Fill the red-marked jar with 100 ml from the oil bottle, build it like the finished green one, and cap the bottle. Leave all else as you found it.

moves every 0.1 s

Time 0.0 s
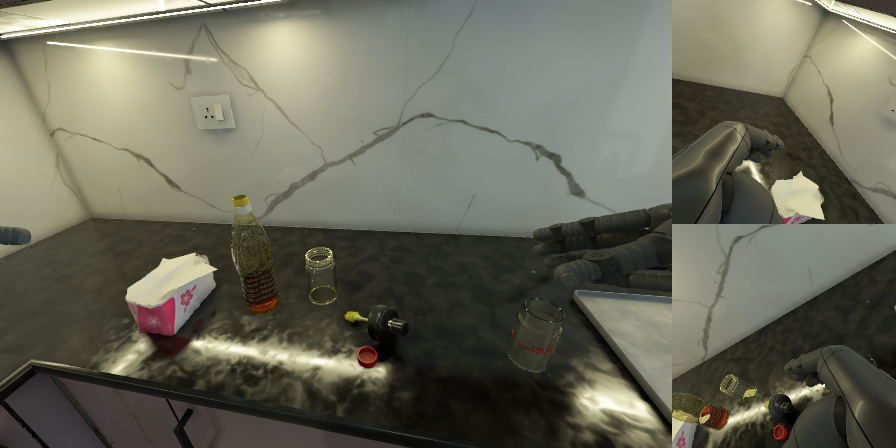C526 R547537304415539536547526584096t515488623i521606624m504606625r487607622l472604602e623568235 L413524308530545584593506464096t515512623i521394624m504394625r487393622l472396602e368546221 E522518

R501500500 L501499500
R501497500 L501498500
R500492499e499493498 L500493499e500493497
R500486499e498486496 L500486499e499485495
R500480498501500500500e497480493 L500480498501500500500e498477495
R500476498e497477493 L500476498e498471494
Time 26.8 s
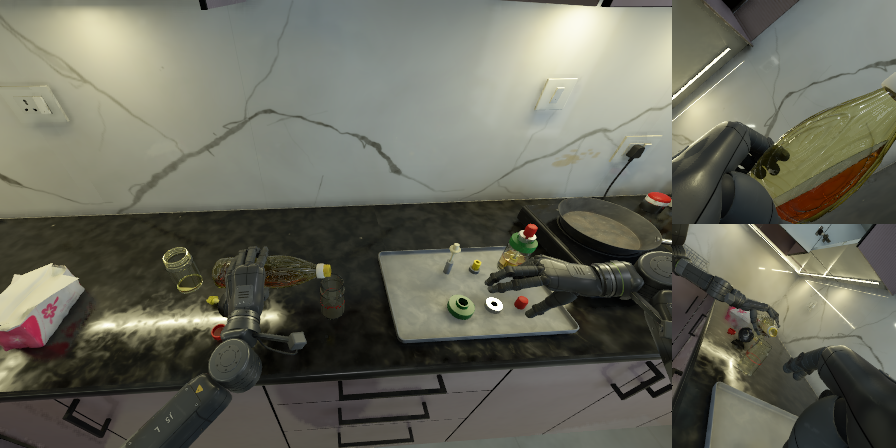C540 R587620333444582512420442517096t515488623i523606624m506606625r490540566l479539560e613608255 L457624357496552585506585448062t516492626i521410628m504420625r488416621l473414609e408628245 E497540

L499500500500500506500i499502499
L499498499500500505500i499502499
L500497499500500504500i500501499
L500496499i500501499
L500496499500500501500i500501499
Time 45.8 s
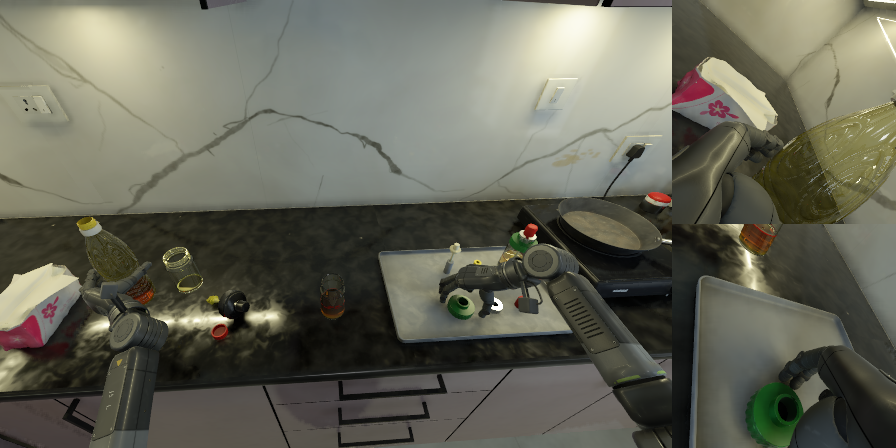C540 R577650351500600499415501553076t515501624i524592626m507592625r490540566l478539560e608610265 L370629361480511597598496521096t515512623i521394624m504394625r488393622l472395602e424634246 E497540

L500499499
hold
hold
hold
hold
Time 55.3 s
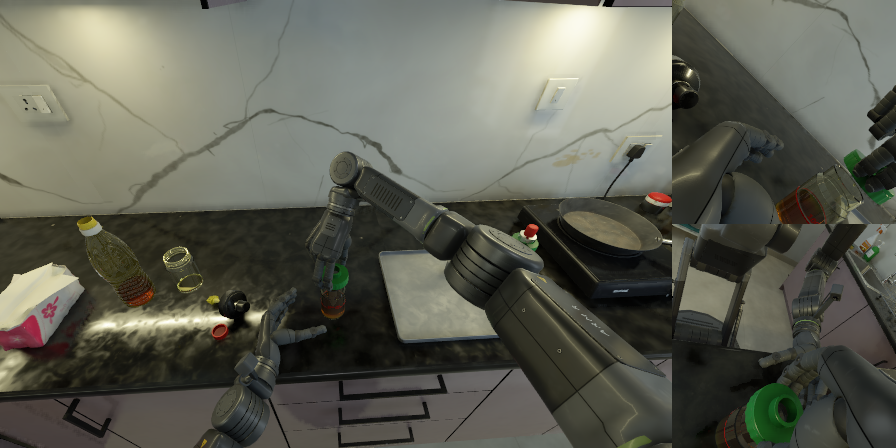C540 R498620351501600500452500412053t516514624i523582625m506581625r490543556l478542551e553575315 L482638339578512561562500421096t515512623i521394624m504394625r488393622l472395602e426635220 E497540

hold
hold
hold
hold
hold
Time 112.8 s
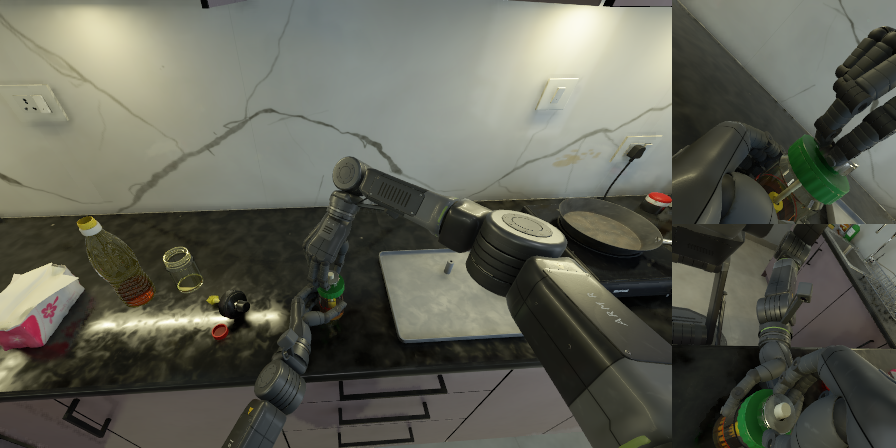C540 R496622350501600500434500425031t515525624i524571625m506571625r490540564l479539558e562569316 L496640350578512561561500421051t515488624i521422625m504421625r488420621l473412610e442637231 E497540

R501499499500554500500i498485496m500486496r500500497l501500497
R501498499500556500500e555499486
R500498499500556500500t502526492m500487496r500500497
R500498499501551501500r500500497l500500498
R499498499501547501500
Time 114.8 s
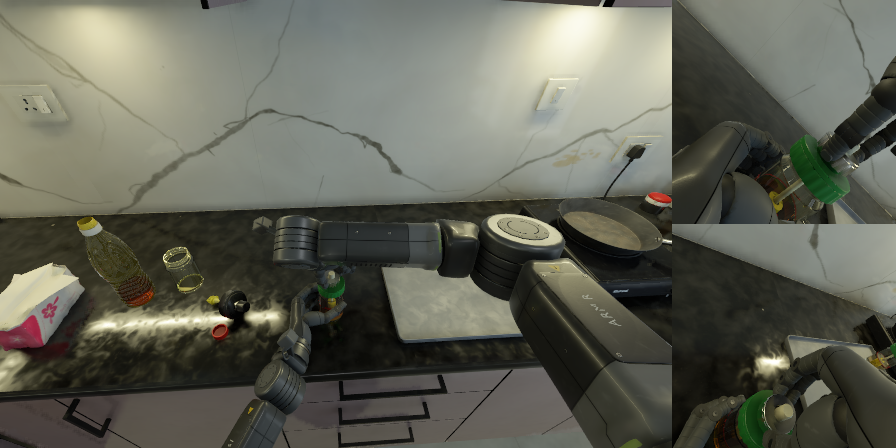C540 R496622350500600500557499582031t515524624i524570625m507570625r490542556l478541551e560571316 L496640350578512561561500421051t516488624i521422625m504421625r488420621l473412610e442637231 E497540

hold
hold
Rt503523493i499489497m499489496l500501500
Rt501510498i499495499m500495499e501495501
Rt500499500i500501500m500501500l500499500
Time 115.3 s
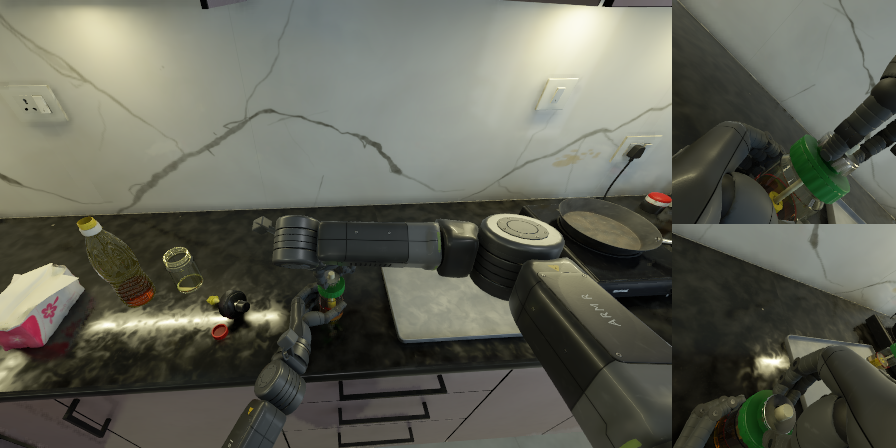C540 R496622350500600500556500583031t515524624i524570625m506570625r490542556l478542551e559570316 L496640350578512561561500421051t516488624i521422625m504421625r488420621l473412610e441637231 E497540

R501498499t500499500l500499500
Rt500499500i500502500m500502500e500494501
Rt500499500i500502500m500502500
Rt500496500i500505500m500505500
Rt500493500i500506500m500505500r500498503l501498502
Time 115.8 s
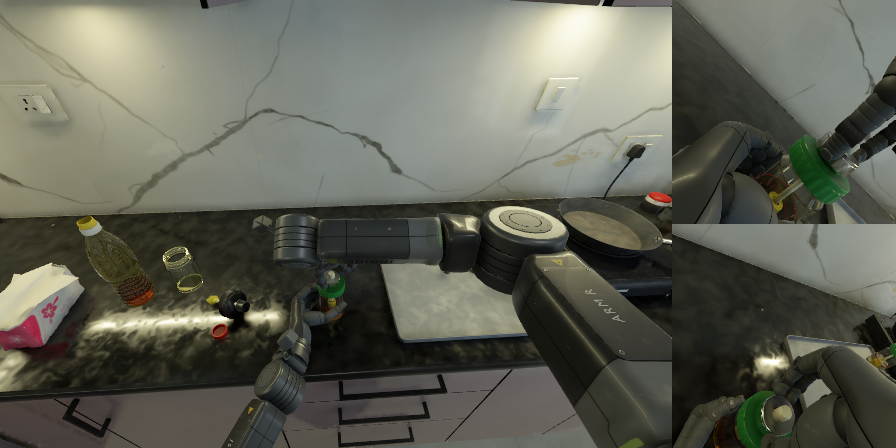C540 R496621350500600500556500583039t514520625i524574625m506574625r490542556l478541551e559568317 L496640350578512561561500421051t515488624i521422625m504421625r488420621l473412610e441637231 E497540

R500499499i500504500m500504500r500498506l501499505
Rt501497500r500498505l501499504
hold
Rr500500502l500501503
R500499499500499500500t500501500r500500502l500500503e500494501
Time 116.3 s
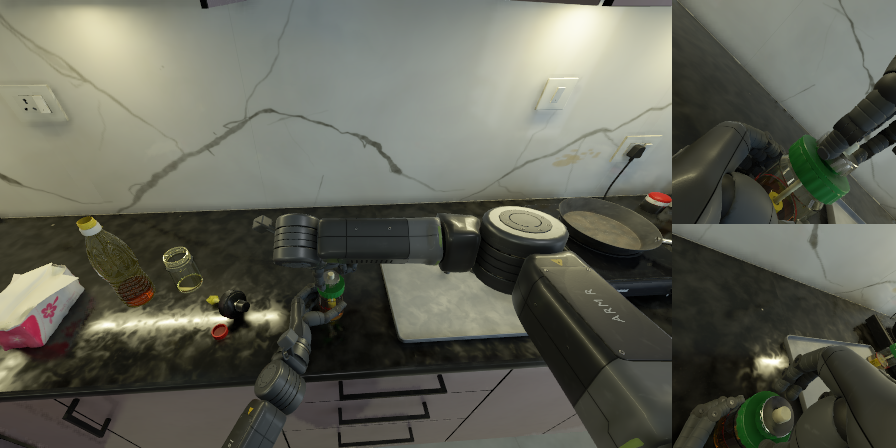C540 R496621350500600500556500583048t515515625i524578625m506578625r490540562l478539556e559568317 L496640350578512561561500421051t515488624i521422625m504421625r488420621l473412610e441637231 E497540

R500499499500486500500r500500502
R500498500500470500500r500500502l500500502
R501498500500455500500r500500502
R501499499499447500500r500500502l501500501
R501499499500443501500
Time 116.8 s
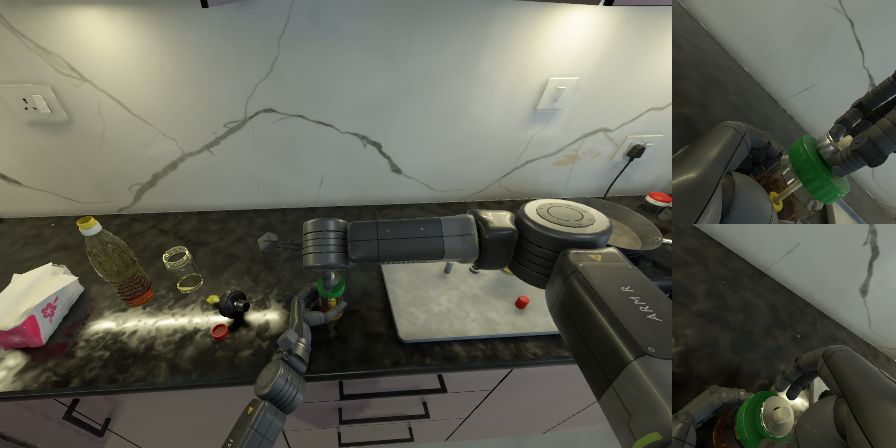C540 R496621350501600499507501600047t515516625i524578625m506578625r490540565l478540559e572564315 L496640350578512561561500421051t515488624i521422625m504421625r488420621l473412610e441637231 E497540

R500499499500443501500
R500498499500445501500
R500498500500449501500e527490490
R500499500500453501500
R499499500500457501500
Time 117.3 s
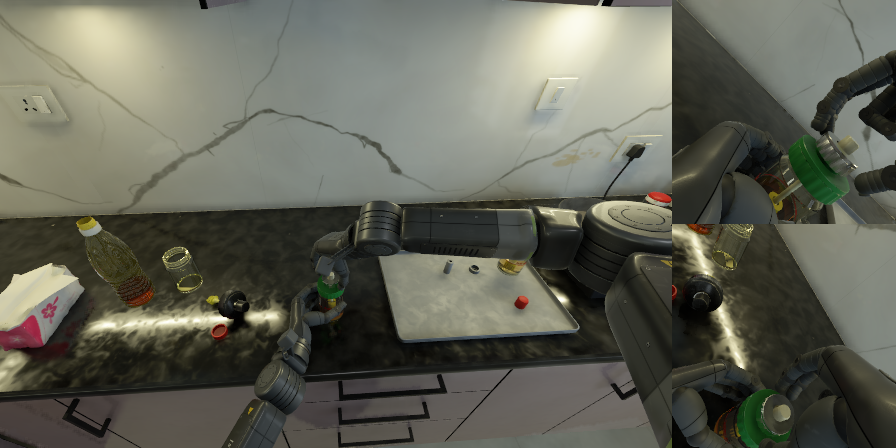C540 R496622350501600500427501569047t515516625i524578625m506578625r490540566l479539559e588561310 L496640351578512561561500421051t515488624i521422625m504421625r488420621l473412610e441637231 E497540

R499499500500459501500
R499498501500460501500
R499498501500459501500e489521503
R498498500500459500500e483530503
R499500498500454500500
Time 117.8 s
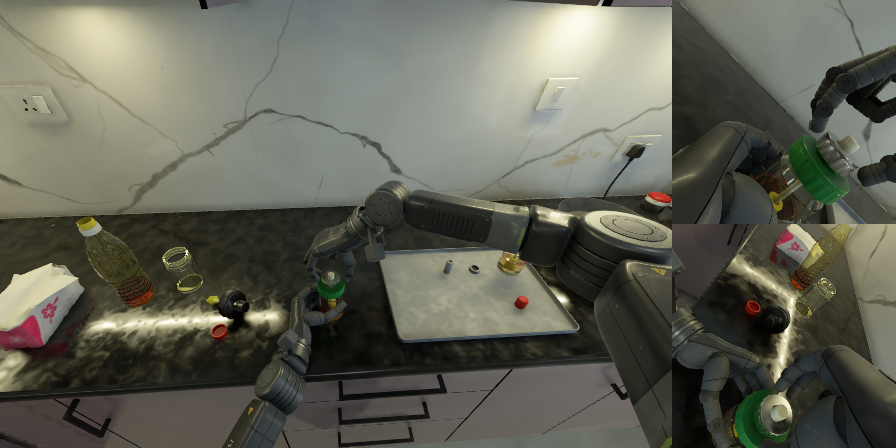C540 R496621350500600500400501508047t515516625i524578625m506578625r490540566l479539559e585567311 L496640350578512561561500421051t515488624i521422625m504421625r488420621l473412610e441637231 E497540

R499500498500448500500
R499500499500443500500
R498499499500442500500
R499499499500448500500e445489510
R499498499500458500500
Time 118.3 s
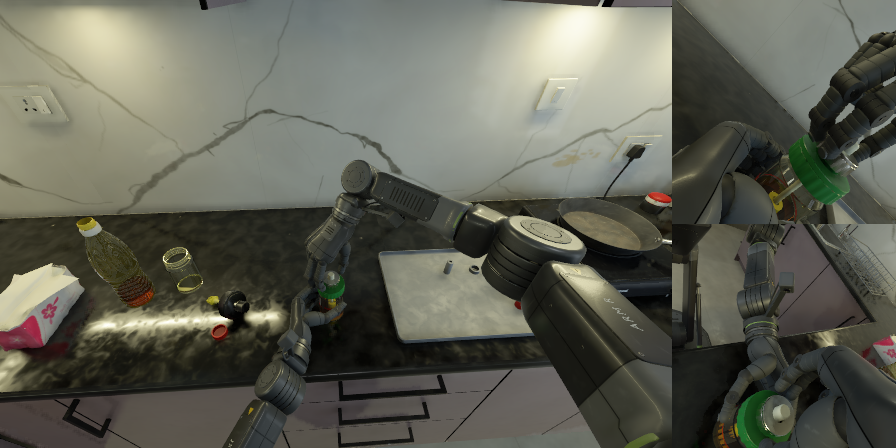C540 R496622350500600499432499427047t515516625i524578625m506578625r490540566l479539559e562570316 L496640350578512561561500421051t515488624i521422625m504421625r488420621l473412610e442637231 E497540

R500498499501473500500
R500498499501487500500
hold
hold
hold
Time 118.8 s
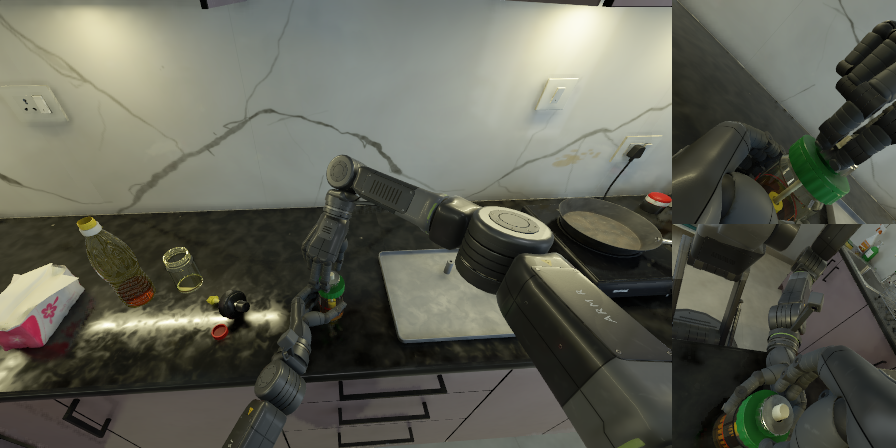C540 R496621350500600500452500413047t515516625i524578625m506578625r490540566l479539559e554568317 L496640350578512561561500421051t515488624i521422625m504421625r488420621l473412610e442637231 E497540

R500500499t500504500i500496500m500496500
R500501498t500505500i500495500m500495500
Rt500505500i500495500m500495500
Rt500505500i500495500m500495500
Rt500505500i500495500m500495500
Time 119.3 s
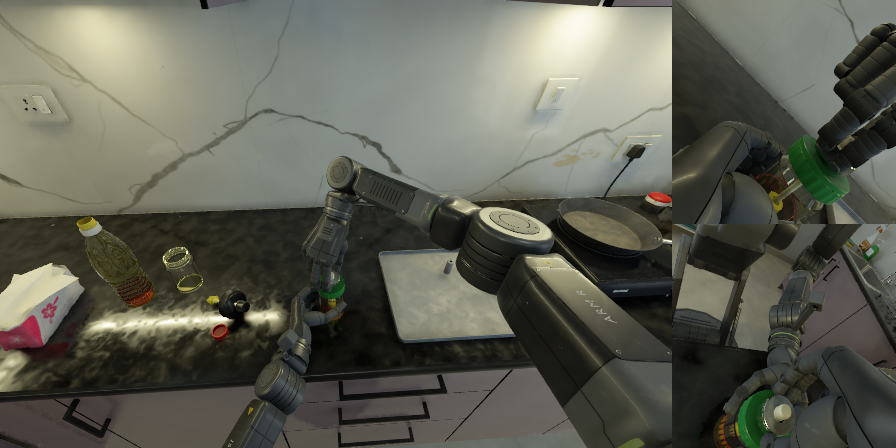C540 R496622350500600500451500413037t515521625i524572625m506572626r490540566l479539559e555568317 L496640350578512561561500421051t515488624i521422625m504421625r488420621l473412610e442637231 E497540

Rt500505500i500495500m500494500
Rt500505499i500498500m500497499
R500499499500503499500t501515496i499494498m500493497r500501498l500500498
R501499500500517499500t502526492i498489497m499489495r500500497
R501499500500534500500t502528491i498487496m499487495l500500497e540503497
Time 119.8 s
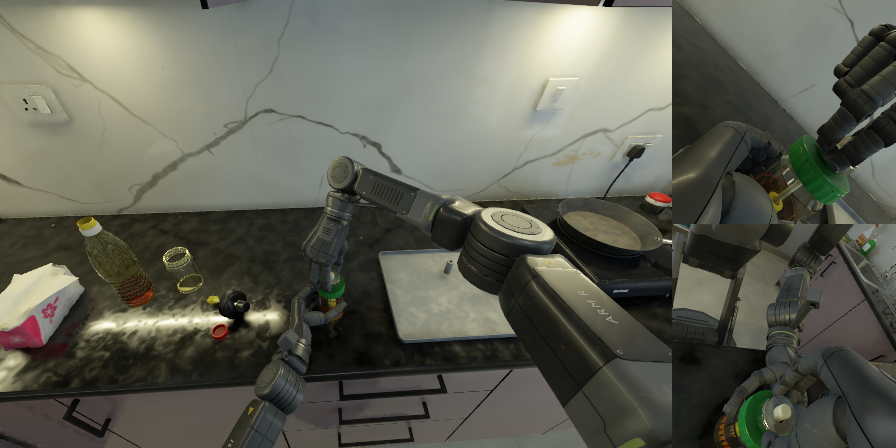C540 R496622350501600500445500416032t515523624i524570625m506570625r490540564l479540558e557569317 L496640350578512561561500421051t515488624i521422625m504421625r488420621l473412610e442637231 E497540

R501499500501548500500i498486496m499486495r500500497
R502499499501554500500r500500497l501501498
R501499498501556501500l501501498e555497487
R501499499500556501500r500500497l501501498
R500498499500551501500
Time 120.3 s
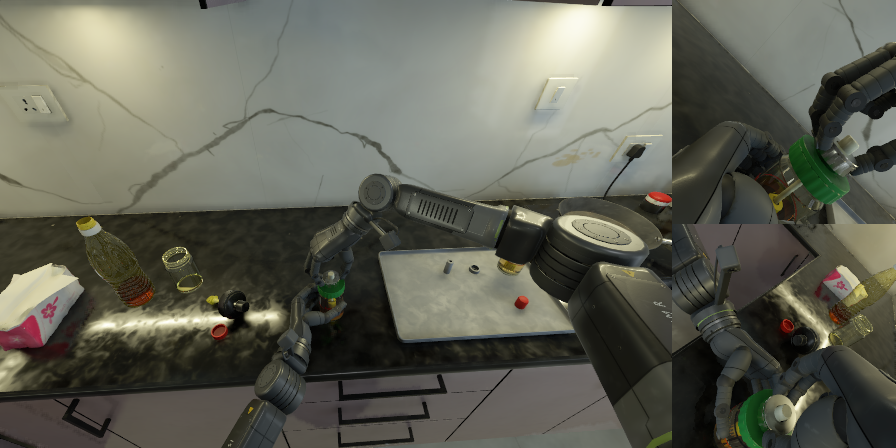C540 R496622350501600500401501487031t515524624i524570625m505570625r490540560l479540555e581568312 L496640351578512561561500421051t515488624i521422625m504421625r488420621l473412610e441637231 E497540

R499498499501545501500r500501497l500500498
R499498499501541500500
R499498499500541500500l500500498e509490497
R499499499500541500500
R500499499500543500500r499501499l500501499
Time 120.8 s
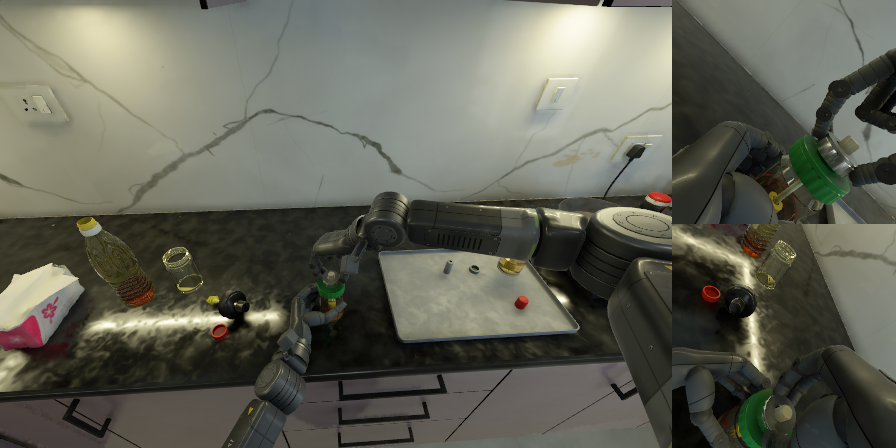C540 R496622350501600500417501556031t515524624i524570625m505570625r491541557l479541552e589563310 L496640350578512561561500421051t515488624i521422625m504421625r488420621l473412610e441637231 E497540

R500499499500547500500
R499499500500551500500
R499499500501554499500r500501499l500501499
R499499500501557499500e458508513
R499499500500558500500
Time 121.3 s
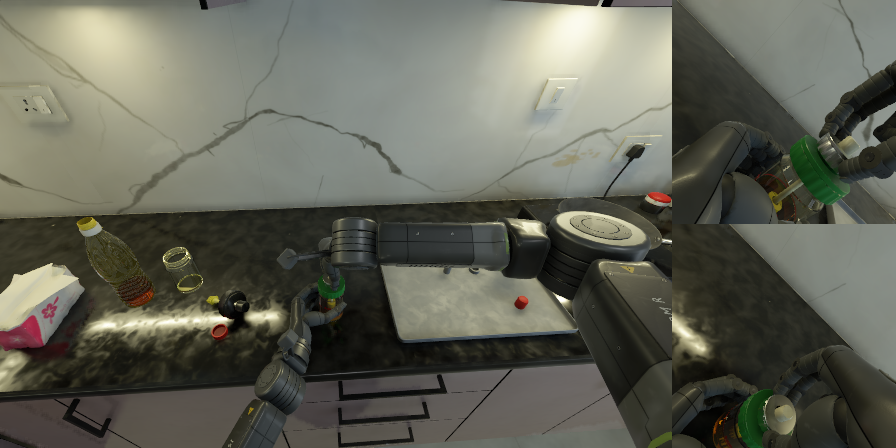C540 R496622350500600500487500599031t515524624i524570625m505570625r490542556l478542551e578567314 L496640351578512561561500421051t515488624i521422625m504421625r488420621l473412610e441637231 E497540

R499499500500556500500
R500499499500548499500e457509506
R500498498500538499500e464499505
R501498498500522499500
R501498499t506527492m500486495r500501500
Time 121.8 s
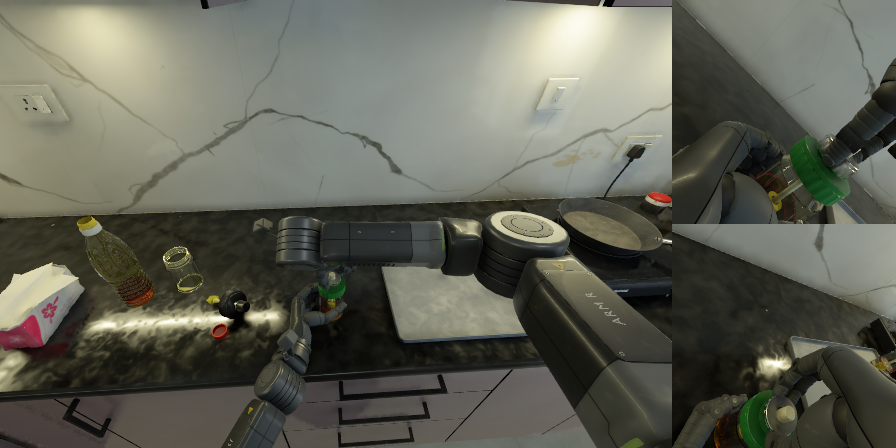C540 R496622350500600500555500583031t511524624i524569625m506570625r490542556l478542551e560569317 L496640350579512561561500421051t514488624i521423625m504421625r488420621l473412610e441637231 E497540

hold
R501498499500501500500
Rt509527492
hold
Rt509526492i498488497 Lt502472495i499514498
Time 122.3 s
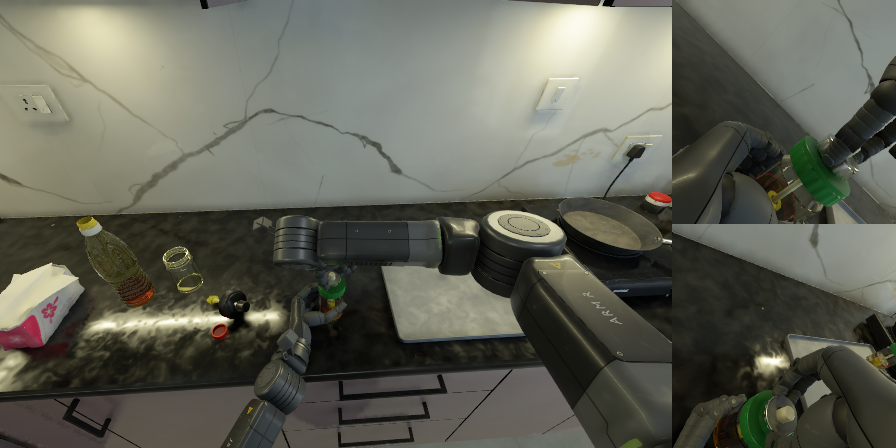C540 R496622350500600500557500583031t511524624i524569625m506570625r490543556l478542551e559569317 L496640350579512560561500421051t514488624i522423625m504421625r488420621l473412610e441637231 E497540

Rt504513497i499494499m500493498 Lt501487498i500507499m500504499r500502500
Rt499500500i499500500m500500501 Lt500501500i500499500m500500501r500499500l500499500
Rt499499500i500501500m500501500 Lm500499500
Rt500499500i500502500m500502500 Lt500501500i500498500m500498500r500498500l500498499
Rt501499500i500502500m500502499 Lt500501500i500498500m500497499r500497500l500498499
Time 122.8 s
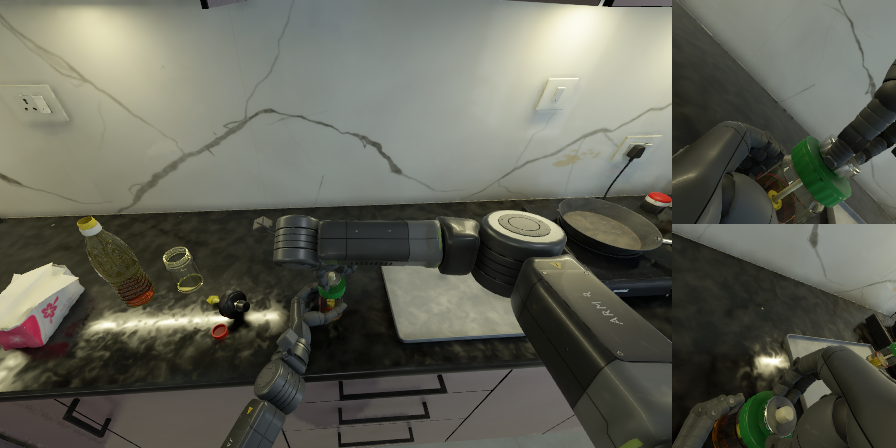C540 R496622350500600500557500582035t510521624i524570625m506572626r490543556l478542551e559569317 L496640351579512561561500421055t514491624i522421625m504420626r488418621l473411609e441637231 E497540

Rt501498500i500503500m500503500 Lt500502500i500497500m500496500r500496500l500496499
Rt502491500i500509500m500508500r500500503l500500502 Lt500506500i500491500m500493500r500492500l499492497
Rt503491500m500506500r500500504l501498505 Lt500504500m500494500r500495500l500494498
Rt504492500i500505500r500498504l501496505 Li499494500l500497499
Rt502499500r500497506l500498504 Lt501500500l500501500
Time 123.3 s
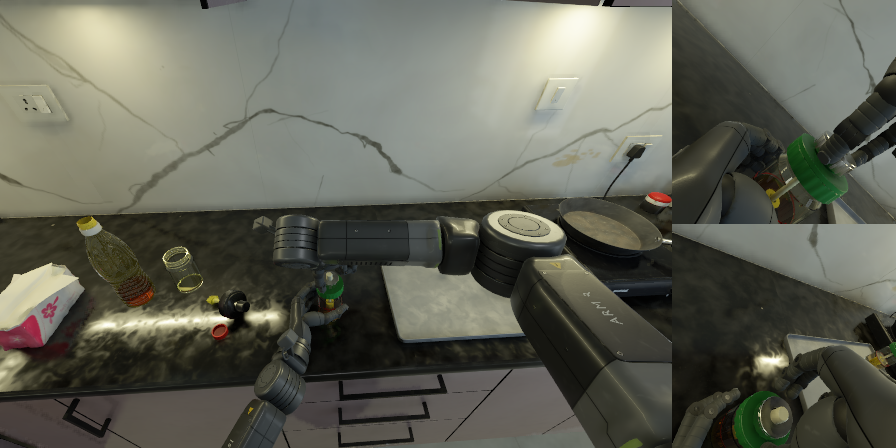C540 R496622350500600500557500582052t514512624i524579625m506579626r490543560l479540555e559569317 L496640351578512561561500421068t514495624i522412626m504412625r488411622l472403606e441637231 E497540

Rr500498505 Ll500503501
R500498499r500499505l500500502 Ll500503501
R500492499r500500502e501492501 Ll500504502
R500484500t500501500r500500502l501500502e499479503 Ll500504502
R504475500500498500500e506469503 Ll500503501
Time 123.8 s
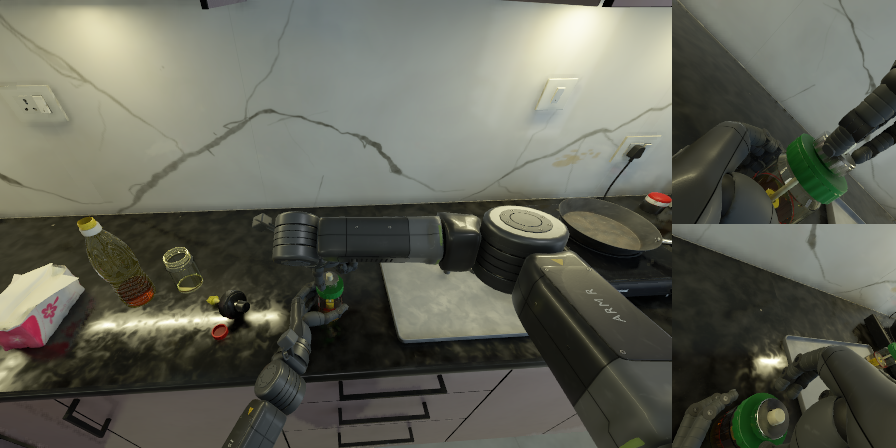C540 R496620350500600500557500582051t515514624i524579625m506579625r490540565l478539558e559566317 L496640351578512561561500421068t515495624i521412626m504412625r488411621l472408608e442637231 E497540

R510469499500497500500l500500502e513459502 Ll500501500
R522470499500493500500e526458499
R534477499500489500500e542467493
R541485499499487500500e550480489
R540489499499488500500
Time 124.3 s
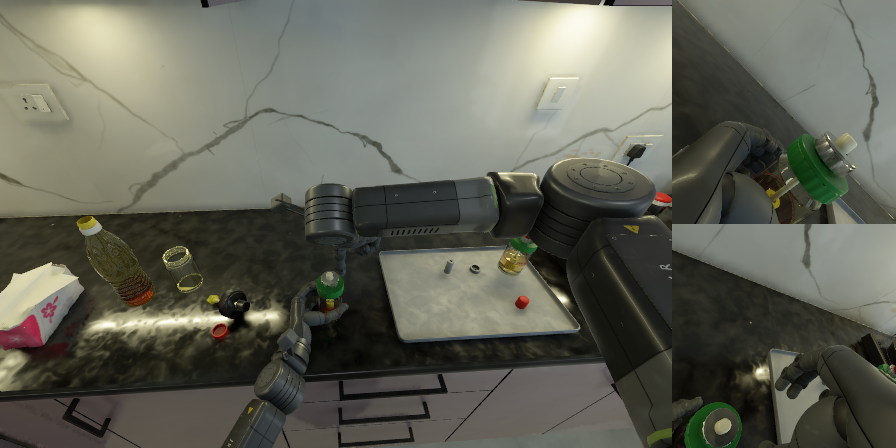C540 R508607350500600500545500589050t515514624i524579625m506579625r490540566l478539560e574549315 L496640350578512561561500421068t515495624i521412626m504412625r488411622l473413610e441637231 E497540

R528492499500491500500
R513496499
hold
hold
hold
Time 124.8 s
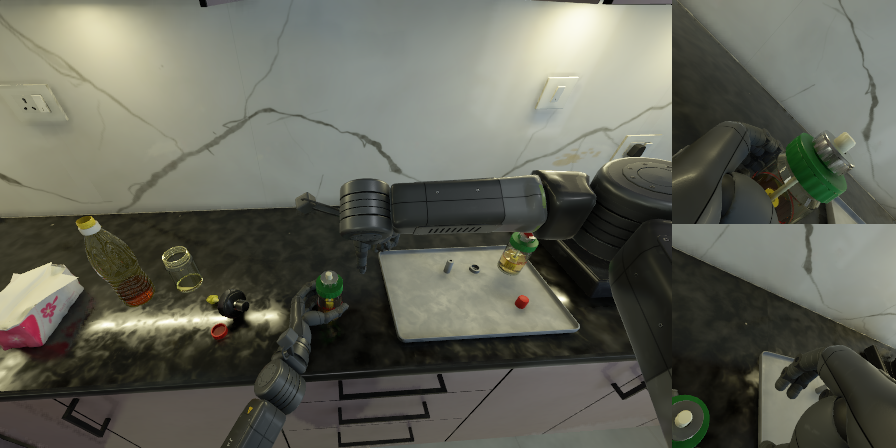C540 R515606350500600500538500593050t515514624i524579625m506579625r490540566l478539560e583548312 L496640350578512561561500421068t515495624i521412626m504412625r488411622l473413610e441637231 E497540

hold
hold
hold
R498500499499499500500
R496501498497497501500e502505500
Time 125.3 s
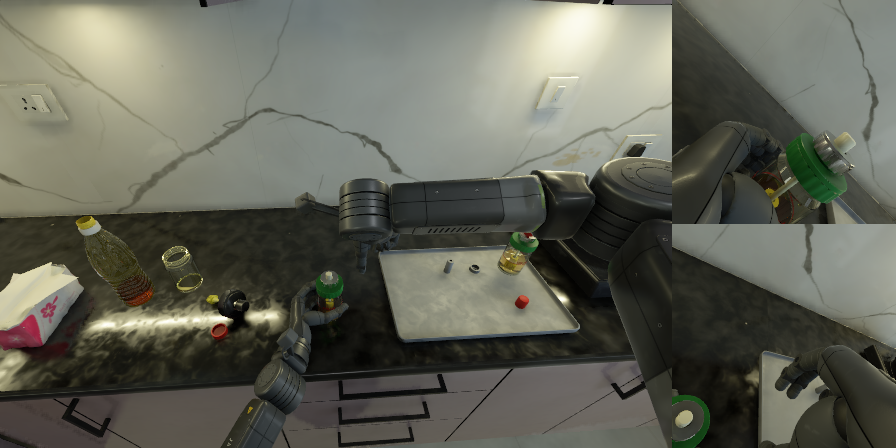C540 R515606350500600500538500593050t515514624i524579625m506579625r490540566l478539560e582548313 L496640350578512561561500421068t515495624i521412626m504412625r488411622l473413610e441637231 E497540

R493502497495495502500e503511500
R492503496494493504500e504517499
R490505495493491505500e507522498
R490505495492488506500e507525497
R490505495491487507500e507528496
